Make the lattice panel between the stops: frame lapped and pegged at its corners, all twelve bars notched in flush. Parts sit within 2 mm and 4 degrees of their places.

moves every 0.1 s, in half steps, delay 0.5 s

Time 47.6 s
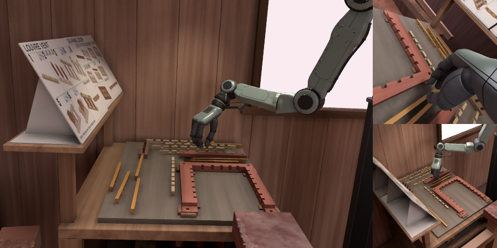C515 R524619622493600497415492448009t520544647i530572649m508572649r487549577e623564596

R476488517500536500500
R476488517502536499500
R476488517502536499500
R476488515500536500500
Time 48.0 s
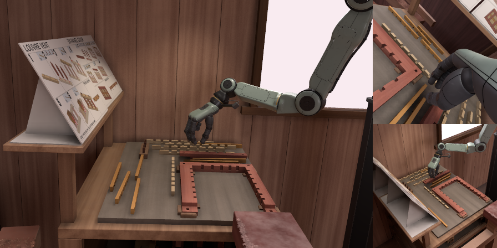C515 R519616625494600499404494474020t519537649i531575650m508576650r487549580e623564594

R476488517499536498500
R476488517499536498500
R476488517502536499500
R476488517502536499500
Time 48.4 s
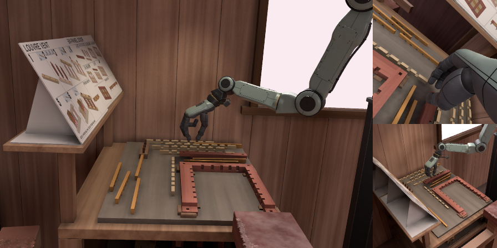C515 R513614629495600501400495502020t519537649i531576650m508576650r487549580e622564592

R476488517500536500500
R476490517499536498500
R476488517499536498500
R476488517500534500500
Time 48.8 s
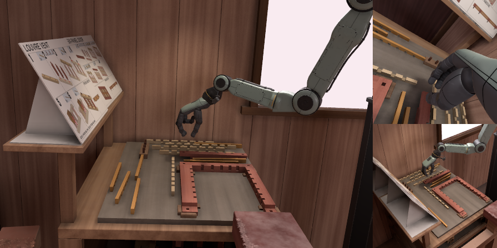C515 R508611633496600502404496529020t519537649i531576650m508576650r487549580e618563592

R476488517500536500500
R476488517499536498500
R476488517499536498500
R476488517500536500500
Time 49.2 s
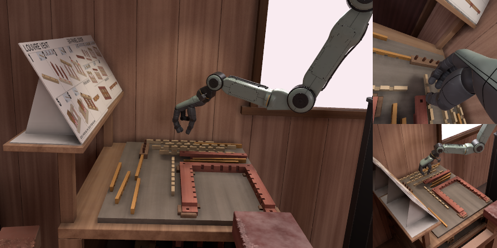C515 R503609637498600502416497555020t519537649i531576650m508576650r487549580e611560592

R474488517500536500500
R476488517499536498500
R476488517499536498500
R476488517500534500500
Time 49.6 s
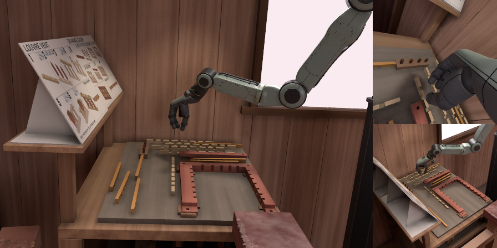C515 R498606640499600502432498573020t519537649i531576650m508576650r487549580e604557593

R476488517500534500500
R478488516500532500500
R479488514500530500500
R485492512500526500500
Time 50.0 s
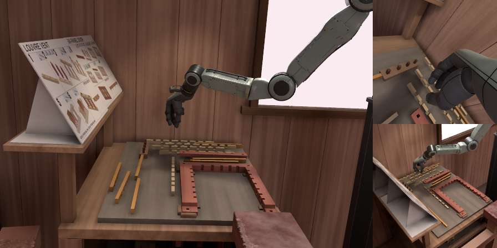C515 R492604645500600501458499591020t519537649i531576650m508576650r487549580e590547595

R486492509500520500500
hold
R498498501500502500500
hold
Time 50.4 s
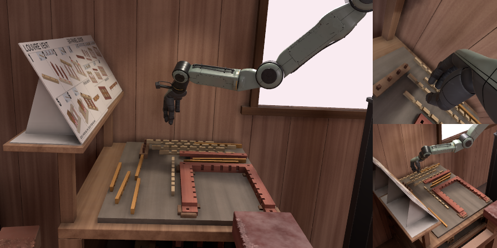C515 R487601648500600501483499599020t519537649i531576650m508576650r487549580e578536597

hold
hold
R500508500e498504501
R500520500e498516501
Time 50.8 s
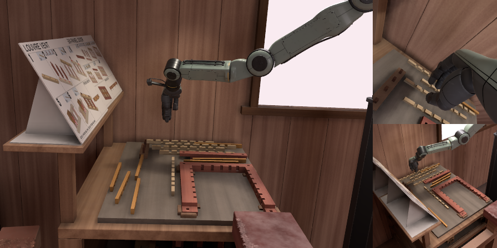C515 R484600650500600501495499600020t519537649i531576650m508576650r487549580e573530598

R500534500e498530501
R500544500e496536501
R500544500e496536501
R500538500e498536501
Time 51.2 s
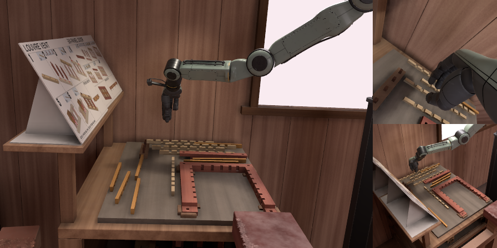C515 R484600650500600501495499600020t519537649i531576650m508576650r487549580e573530598

R500536500e498536501
R500534500e498536501
R500536500e498536501
R500534500e498536501
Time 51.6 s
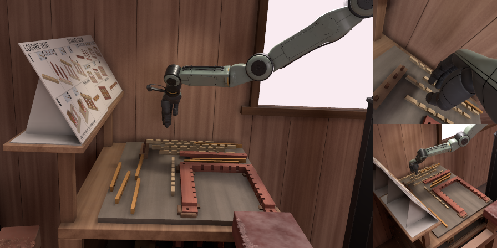C515 R485609650500600500495500600020t519537649i531576650m508576650r487549580e572537598

R500534500e498536501
R500534500e498536501
R500534500e500536500
R500534500e498536501
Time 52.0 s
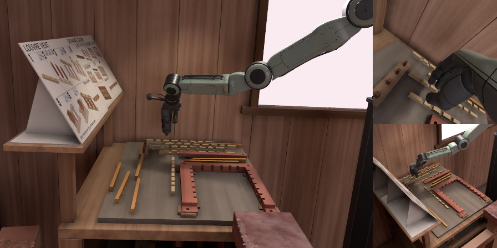C515 R485616650500600500495500600020t519537649i531576650m508576650r487549580e572543598

R500534500e500536500
R500530500e500538500
R500518500e502536499
Re502520499
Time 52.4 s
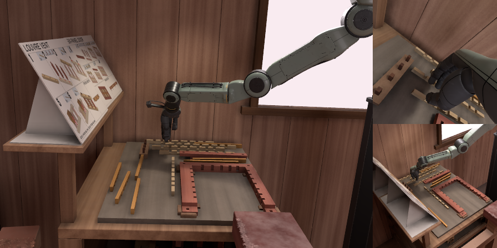C515 R485624650500600500495500600020t519537649i531576650m508576650r487549580e572551598

hold
hold
hold
R500502500
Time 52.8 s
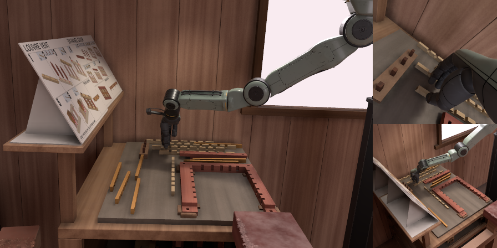C515 R484632650500600501495499600020t519537649i531576650m508576650r487549580e573561598

R500508500
R500520500
R500528500
R500528500
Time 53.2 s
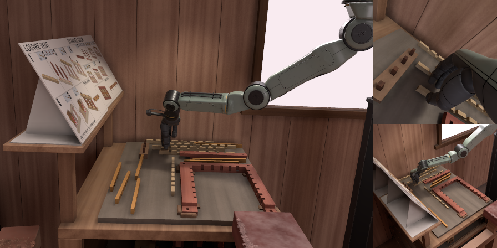C515 R485632650500600501495499600020t519537649i531576650m508576650r487549580e573561598

R500520500
R500510500
hold
hold
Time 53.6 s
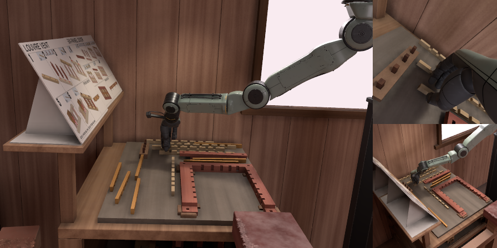C515 R485635650500600500495500600020t519537649i531576650m508576650r487549580e572561598

Rt500504500i500497500m500498500
Rt500506500i500495500m500496500
Rt500506500i500495500m500495500
Rt500505500i500495500m500495500
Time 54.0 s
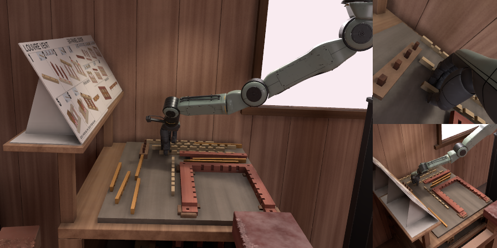C515 R484639650500600501495499600020t519537649i531576650m508576650r487549580e571558598

Rt500505500i500495500m500495500
Rt500500499i500499500m500495500
Rt500505498i499498499m500499499r500500499
Rt501511496i499495498m500497498r500500496
Rt502517495i499493498m499496497
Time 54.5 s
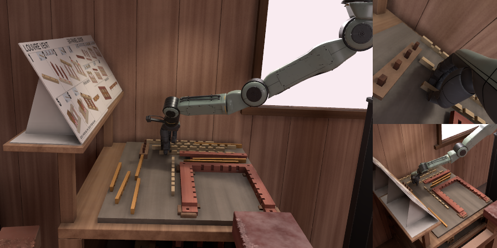C515 R484639650500600501495499600010t520542649i531571650m508571650r487549580e571558598

Rt501515495m499495497r500500496
Rt501514496i498493497m499494497r500500497
R500500500500498500500t501513496r500500497
R500500500500494500500r500500497
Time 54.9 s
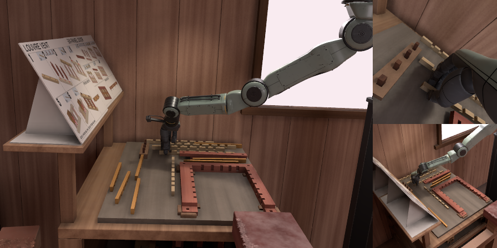C515 R484639650500600501495499600008t519542649i531569650m508569650r487549580e571559598

R501500502500492500500r500501497
R503500501500492500500
R500498500500494500500r500501497
R500500500500494500500t501508498i499495499m500497499r500500499
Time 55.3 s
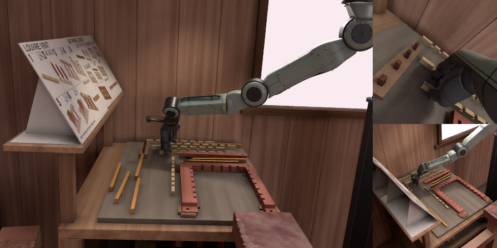C515 R484639650500600501495499600006t519544648i531569650m508570649r487549575e571559598

R500500500t500501500i500499500m500499500r500499501
Rt500499500i500501500m500501500
hold
Rt500500499i500501500m500501500
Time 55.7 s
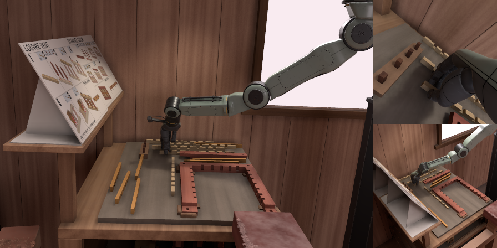C515 R485639650500600500490500599006t519544648i530570650m508569649r487550571e573562598

Rt500499500i500501500m500501500
Rt500497500i500503500m500503500
hold
Ri500501500r500500502
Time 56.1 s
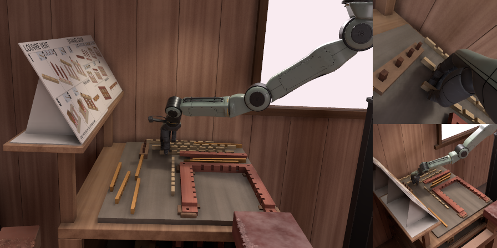C515 R485639650500600501487500599009t519542649i531571650m508570650r487549571e574563598

Rt500499500r500500505
Rt500499500r500499506
Rr500500505
Ri500501500r500500503
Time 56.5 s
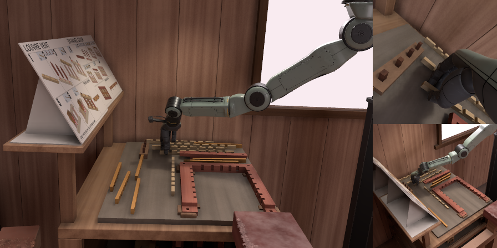C515 R485639650500600500487500599012t519541649i531572650m508572650r487549572e574563598

Rr500500502
hold
R500498500
R500488500e498490501
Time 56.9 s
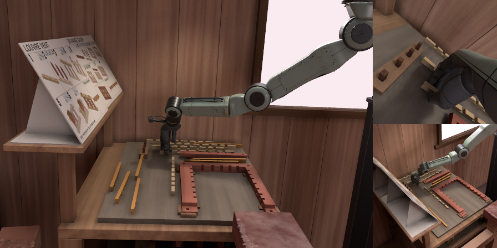C515 R485639650500600500487500599015t519539649i530573650m508574650r487549576e574563598

R500474500e498474501
R500460500e500462500
R502452499e502460499
R502448499e502460499
R500450500e500458500
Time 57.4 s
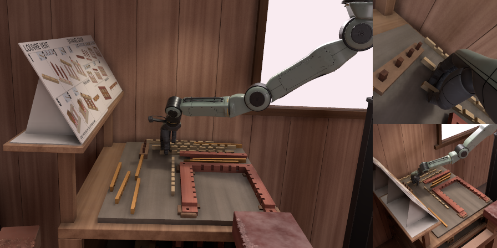C515 R485638650500600500487500599016t519539649i531574650m508574650r487548580e574562598

R500458500e498456501
R500460500e498456501
R500458500e498458501
R500458500e500458500
